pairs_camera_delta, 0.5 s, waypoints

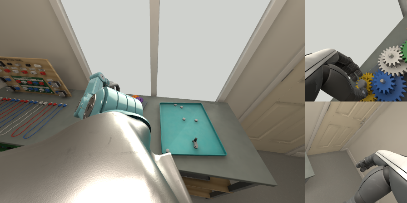R 408 95 1, 0 75 66, 95 -21 24, 96, tips 15 -12 123, 21 106 124, 4 106 125. L -305 -64 848, 0 75 67, -29 64 -71, 25, tips 15 -27 124, 24 -67 125, 6 -67 125. Base. Head 71 42. Camera 577, 0 -75 -66

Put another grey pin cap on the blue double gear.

R: position x=+0 y=+0 z=+0 | L: position x=+65 y=-22 z=-57 rotation rx=-0.8 ry=+0.3 rz=-0.3 grip=+4 thumb thumb_x=+0 thumb_y=+2 thumb_z=+0 index index_x=+0 index_y=-2 index_z=+0 middle middle_x=+0 middle_y=-2 middle_z=+0 | base forward=+0 left=+0 turn_left=+0.0
